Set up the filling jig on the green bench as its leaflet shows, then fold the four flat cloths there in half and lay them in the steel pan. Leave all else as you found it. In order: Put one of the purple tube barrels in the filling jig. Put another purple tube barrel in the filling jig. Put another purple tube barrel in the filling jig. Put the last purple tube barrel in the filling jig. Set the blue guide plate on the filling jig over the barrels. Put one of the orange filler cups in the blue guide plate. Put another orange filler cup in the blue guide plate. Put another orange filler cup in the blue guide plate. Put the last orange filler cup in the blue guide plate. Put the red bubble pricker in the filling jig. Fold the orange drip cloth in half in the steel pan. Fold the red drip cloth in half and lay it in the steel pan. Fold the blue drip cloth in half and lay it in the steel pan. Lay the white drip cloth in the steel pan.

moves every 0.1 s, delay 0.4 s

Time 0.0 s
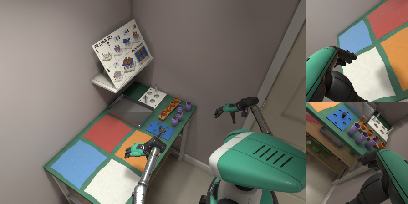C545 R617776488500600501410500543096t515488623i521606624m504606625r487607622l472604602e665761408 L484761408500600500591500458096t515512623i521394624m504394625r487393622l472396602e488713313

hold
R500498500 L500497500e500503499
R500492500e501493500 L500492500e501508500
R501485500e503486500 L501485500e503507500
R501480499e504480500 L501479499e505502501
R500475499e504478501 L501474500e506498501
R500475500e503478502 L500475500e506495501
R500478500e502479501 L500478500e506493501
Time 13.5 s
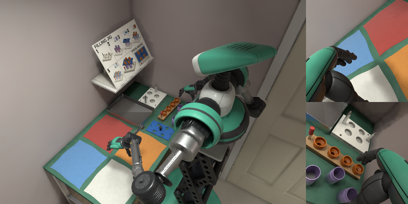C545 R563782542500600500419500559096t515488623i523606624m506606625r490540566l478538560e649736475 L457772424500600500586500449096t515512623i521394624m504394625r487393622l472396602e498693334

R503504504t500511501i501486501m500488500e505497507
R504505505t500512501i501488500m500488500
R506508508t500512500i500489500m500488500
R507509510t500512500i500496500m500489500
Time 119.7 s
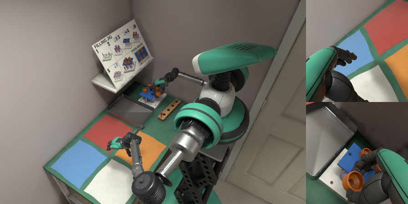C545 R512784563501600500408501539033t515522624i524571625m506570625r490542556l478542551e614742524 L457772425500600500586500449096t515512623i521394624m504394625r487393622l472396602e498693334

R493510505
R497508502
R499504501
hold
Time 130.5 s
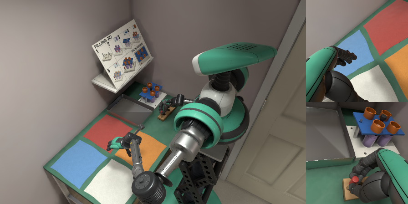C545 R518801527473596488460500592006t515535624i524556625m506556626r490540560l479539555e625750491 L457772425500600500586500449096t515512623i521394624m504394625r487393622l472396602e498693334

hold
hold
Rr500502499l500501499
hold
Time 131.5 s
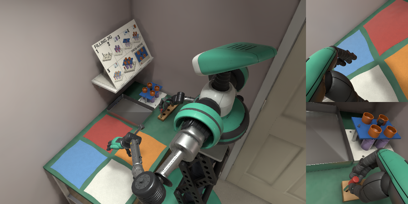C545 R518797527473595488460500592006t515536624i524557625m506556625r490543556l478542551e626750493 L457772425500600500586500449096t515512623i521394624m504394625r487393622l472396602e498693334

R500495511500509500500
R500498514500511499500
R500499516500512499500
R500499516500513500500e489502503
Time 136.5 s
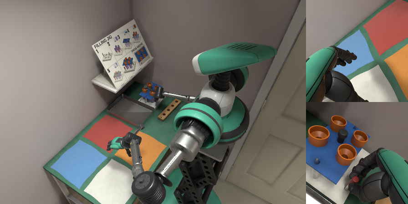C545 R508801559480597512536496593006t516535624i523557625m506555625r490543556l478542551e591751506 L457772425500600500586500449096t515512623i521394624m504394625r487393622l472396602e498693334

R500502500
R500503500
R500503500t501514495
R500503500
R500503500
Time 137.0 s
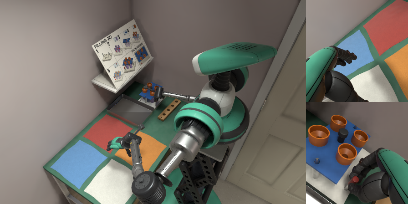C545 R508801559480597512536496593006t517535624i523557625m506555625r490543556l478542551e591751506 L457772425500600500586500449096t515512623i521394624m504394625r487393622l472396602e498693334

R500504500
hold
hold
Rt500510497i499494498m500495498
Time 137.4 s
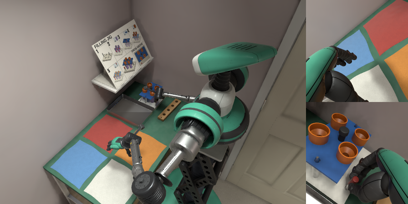C545 R508802560480597512536496593006t516535624i523557625m506555625r490543556l478542551e591751506 L457772425500600500586500449096t515512623i521394624m504394625r487393622l472396602e498693334

R501502500t500503499i500498499m500498499
R501501499t500499500i500501500m500501500
Rt500499500i500501500m500502500
R500500500t500498500i499502500m500502500
Rt500498500i500502500m500503500
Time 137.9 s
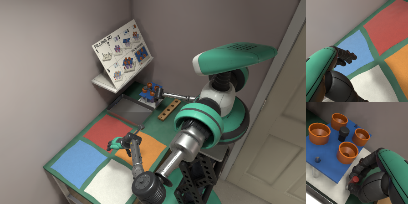C545 R508803560480597512536496593006t517535624i524557625m506555625r490543556l478542551e591751506 L457772424500600500586500449096t515512623i521394624m504394625r487393622l472396602e498693334

Rt500494500i500507500m500507500r500499501l500499501
Rt499494500i500507500m500509500r500499502
Rt499496500r500498506l501498505
Rr500499504l501499503
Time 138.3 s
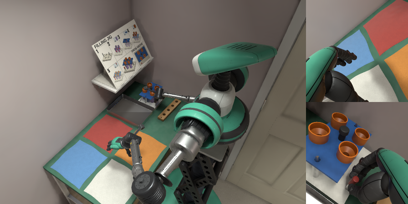C545 R508803559480597512536496593010t516533624i524559626m507557625r490543556l478542551e591751506 L457772425500600500586500449096t515512623i521394624m504394625r487393622l472396602e498693334

Rr500499507l501499506
Rr500499505
Rl500499504
Rr500500502
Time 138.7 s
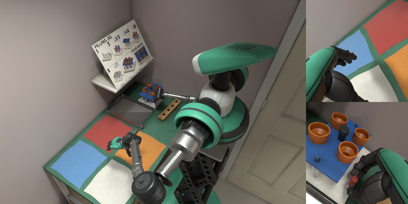C545 R508803559480597512536496593023t516527624i523565625m507565625r490542558l478540553e591751506 L457772425500600500586500449096t515512623i521394624m504394625r487393622l472396602e498693334

Rr500500501l500500501
hold
R500499500
R500494500
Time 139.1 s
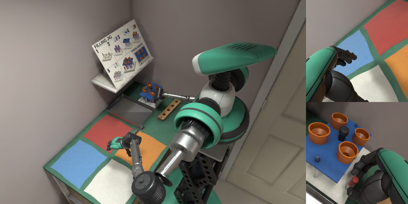C545 R508803559480597512536496593024t515527624i523566625m507567625r490540565l479539559e591751506 L457772425500600500586500449096t515512623i521394624m504394625r487393622l472396602e498693334

R500489500
R501485500
R502482499
R503482496
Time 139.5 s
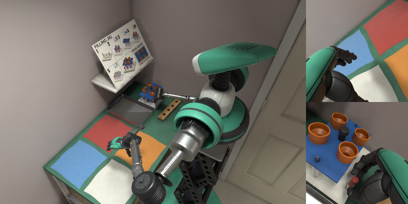C545 R508803559480597512536496593024t515527624i523566625m507567625r490540566l479539560e591751506 L457772425500600500586500449096t515512623i521394624m504394625r487393622l472396602e498693334

R505484494
R505487494
R504490495
R503495497
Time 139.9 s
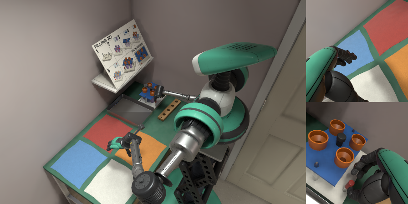C545 R508796559480597512536496593024t515527624i523566625m507567625r490540566l479539560e592751506 L457772425500600500586500449096t515512623i521394624m504394625r487393622l472396602e498693334

hold
hold
hold
hold
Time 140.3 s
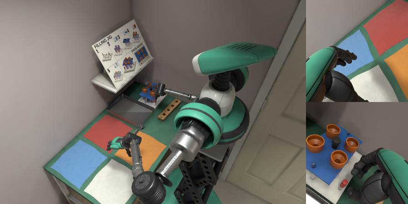C545 R510791557480597512536496593024t515527624i523566625m507567625r490540566l479539560e594751506 L457772425500600500586500449096t515512623i521394624m504394625r487393622l472396602e498693334

Li501500500r500511501l500502501
Li502500500m501500500r500542494l502524507
Li502500500m502500500r502564467l506554496
Lr503551448l507561468
Ll504538454
Lr501504479l502511463
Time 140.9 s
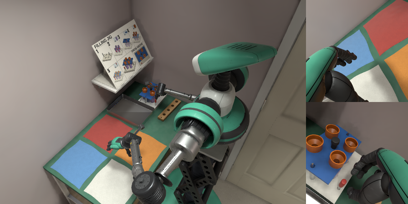C545 R511790556480597512536496593024t515527624i523566625m507567625r490540566l479539560e594751506 L457772425500600500586500449096t515512623i521394624m504394625r487396622l472396603e498693334

Ll500500484
Rt500499500i500501500m500501500 Li501502501r500499495l501500494
R500500499500499500500t500494500i500507500m500506500 Lt500494501i501509501m500506500
R500500497500498500500t500488500i500512500m500512500 L501501501t500489501i500514501m500512500r500499497
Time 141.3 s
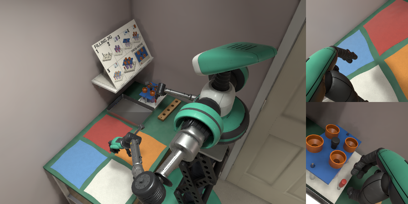C545 R511790556480597512536496593024t515527624i523566625m507567625r490540566l479539560e594751506 L457772425500600500586500449096t515512623i523394624m506394625r490460575l478462577e498693334

R499500494500495499500t500487500i500513500m500513500 L502503502500499500500t500489501i500512500m500512500
R499499491500493499500i500509500 L502505503t500488500i500510500m500512500
R499499488500491500500e510500503 L503506503500499500500t500487500i500511500m500512500
R498500485499489500500 L504507504501498500500t500488500i500505500m500511500
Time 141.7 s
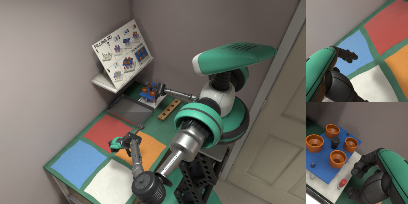C545 R511790556480597512536496593028t515526624i523568625m507568625r490540566l479539560e595751505 L457772425500600500586500449096t515511623i524398625m506395625r490460567l479461560e498693334

R498501482499487499500t500499500 L505508505501498500500t500494500i500504500m500505500
R497500479499485499500 L506509506500498499500t500499500
R497500477499484499500 L506510507500497499500t500492500i500506500m500503500r500500498l500499499
R497500476499482499500 L506511507501497500500t500499500i500501500m501502500r500500499l500500501
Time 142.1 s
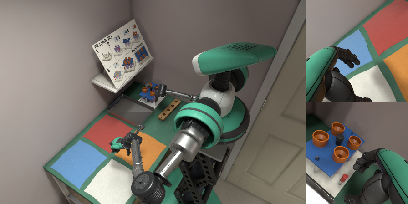C545 R510790552480597510526496596053t515513624i523581626m507581625r490540566l479539560e598751506 L458774426500600500587500450068t515495624i524414626m506411625r490460567l479461559e497695335

R497501475499482499500 L506512507501498500500t500493500i500503500m500504500l500499500
R497500475499482499500 L506512508500497500500t500503500i500498500m501500500r500500501l500500501
R496500475499482499500e512496508 L506511508500497500500t500502500m500499500
R496501475498481499500 L507511507501497500500m500499500
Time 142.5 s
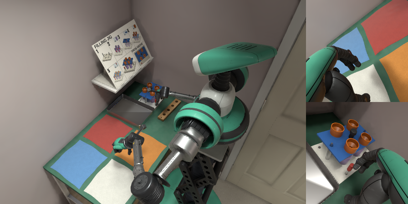C545 R509790543480598504505497600054t515512624i523581626m507581625r490540566l479539560e603751506 L460778428501600501588500453055t515488624i524418626m506417625r490460566l479461559e497700337

R496502475499481499500 L507512507501497500500
R495502474500482499500 L506512507501498500500
R494504473500482499500 L506512507501498499500
R493505473501482499500 L506512507500497499500
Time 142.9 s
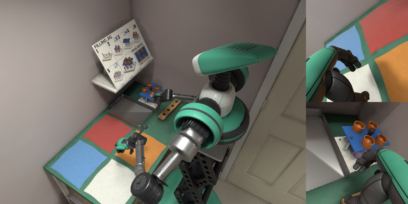C545 R508791532482598498477498597054t515512624i523581626m507581625r490540566l479539560e609750508 L463783432501600502590500457052t515486624i524419626m507419625r490460566l479461560e496706340

R493506473502482499500 L506511507500497500500
R493506472501482499500 L506511508501497500500
R493506472501482498500 L506512507
R493506473502482498500 L506512506500498500500
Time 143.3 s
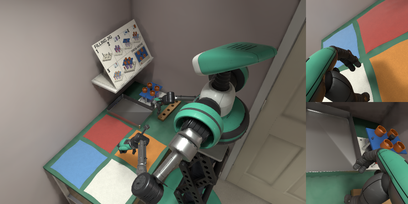C545 R506792520486599493451499587054t515512624i523581626m507581625r490540566l479539560e611749510 L465788435502600503592500460054t515487624i524418626m506419625r490460566l479461560e496712343

R493506472502482499500 L505512505500498500500
R493507472501482499500 L504513505501498500500
R493506472501482499500e491499507 L503513504
R493506472501482499500 L502514502500499500500
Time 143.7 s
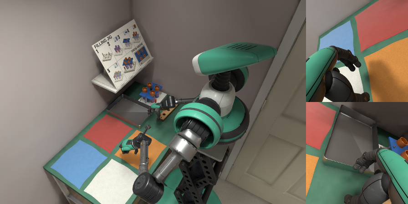C545 R504795508491599492429499570054t515512624i523581626m507581625r490540566l479539560e610749512 L468794438502600504593500464054t515487624i524418626m506419625r490460566l479461560e497717346

R493507474502482499500 L501514501
R493507475501483499500 L500514500
R494510478501488499500 L500513500
R494513482500493500500 L500511500
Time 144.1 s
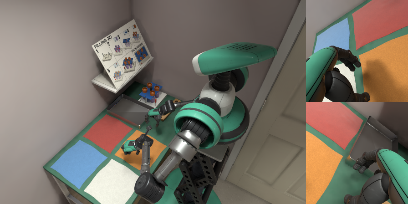C545 R501798495495600493412499548054t515512624i523581626m507581625r490540566l479539560e607749513 L470799440502600505594500467054t515487624i524418626m506419625r490460566l479461560e498722349

R494515487500496500500 L500509500e499501503
R495515491 L500507500
R496512494 L500505500
R497509496 L501504500
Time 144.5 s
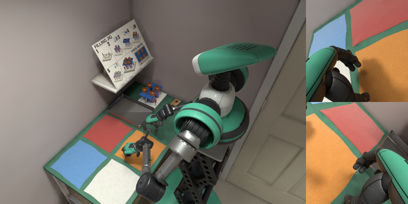C545 R498802485499600495404500526054t515512624i523581626m507581625r490540566l479539560e602749513 L470806441502600505594500467054t515487624i524418626m506419625r490460566l479461560e500725351

R499505497 L500502500
R500502499
hold
hold
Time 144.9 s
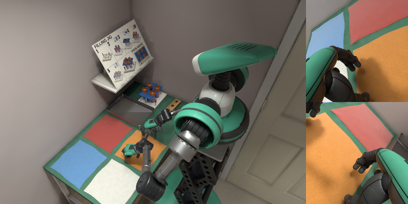C545 R496808480499600495403500523054t515512624i523581626m507581625r490540566l479539560e599750510 L470809440502600505594500467054t515487624i524418626m506419625r490460566l479461560e500726352

R500502500 L500502500
R500504500 L500504500
R500507500 L500507500
R500509500 L500509500
R501510500 L500510500
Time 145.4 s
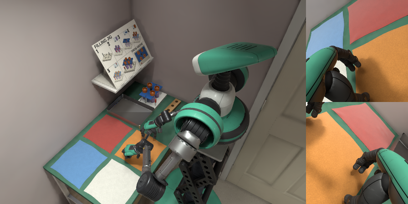C545 R496810479499600495403500523054t515512624i523581626m507581625r490540566l479539560e598750509 L470810440502600505594500467054t515487624i524418626m506419625r490460566l479461560e500726352

R501510500 L500510500
R500510499 L501509500
R500509499 L500509499
R500507500 L500508499
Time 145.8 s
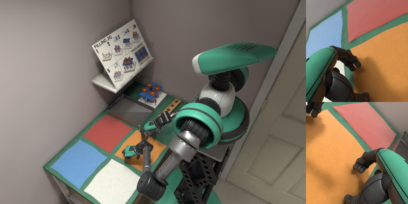C545 R496813480499600495403500523054t515512624i523581626m507581625r490540566l479539560e598751509 L470813440502600505594500467054t515487624i524418626m506419625r490460566l479461560e500727353

R501505500 L500506500
R501503500
R500501500
hold
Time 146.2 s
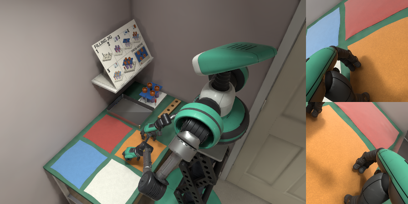C545 R496817479499600495403500523054t515512624i523581626m507581625r490540566l479539560e598751507 L470817440502600505594500467054t515487624i524418626m506419625r490460566l479461560e501729355

hold
L500501500
R500501500501500500500m499501500 L500502500500500501500
R500502500 L500502500499500502500
R500502500501500501500 L500502500
Rm500501501 L500502500m500499500
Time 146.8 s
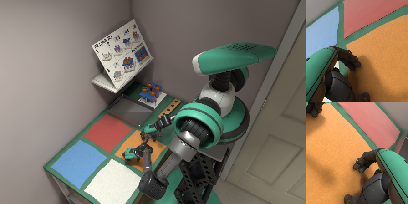C545 R496819479499600495403500523054t515512624i523581626m507581625r490540566l479539560e598751507 L470818440502600505594500467054t515487624i524418626m506419625r490460566l479461560e502730355

Rm500501501
hold
hold
Rt500505500i500495500m500495500 Lt500495500i500505500m500504501
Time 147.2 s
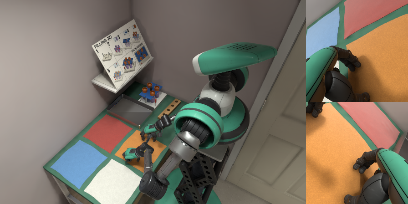C545 R496819479498600496403499523054t515512624i523581626m506581625r490540566l479539560e598751506 L470819440500600504594501467054t515488624i524418626m506419625r490460566l479461560e502731356

hold
Ri500495500 Li500505500m500505500
Rt500505500i500495500m500495500 L500502499500500500500t500496500i500506500m500505500
Ri500495500m500495500 L501502499t500496500i500506500m500505500
Ri500495500m500495500 Li500506500m500505500
Rt500505500i500495500m500494500 Lt500495500i500506500m500506500
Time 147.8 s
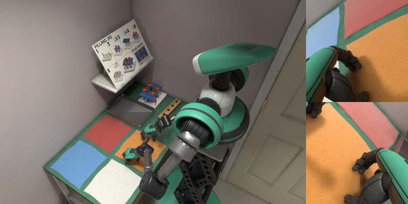C545 R496819479498600496403498523050t515513624i523577626m506579625r490540566l479539560e598751506 L469819441500600504594502467048t515484624i524423626m506420626r490460566l479461560e502731356

Rt500505500i500494500 Lt500495500i500506500
Rt500505500i500494500m500497500 Li500506500m500501500
Rt500505500i500494500m500499500 Lt500494500i500506500
Rt500506500i500494500 Li500506500
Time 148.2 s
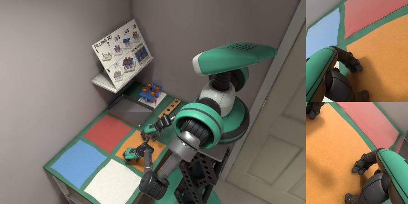C545 R496819479497600496403498523044t515515625i523571626m506577626r490540566l479539560e598751506 L469819440499600504594502467042t515483625i524430626m506422626r490460566l479461560e502731356

Rt500506500i500494500 Lt500494500i500506500
Rt500507500i500494500 Lt500493499i500506499
Rt500507499i500494499m500498499 Lt500492499i500506499
Rt500503499i500494499 Lt500497499i500506499
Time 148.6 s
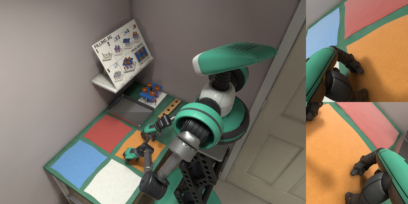C545 R495819479497600496403498523038t515517625i523564626m506576626r490540566l479539560e598751506 L470819440499600504594502467035t515480625i524437626m506422626r490460566l479461560e502731356

Rt500503499i500495500
Ri500496501 Li500504501
Rt500502500i500496500 Li500503501m500501500
Ri500494499 Li500505499
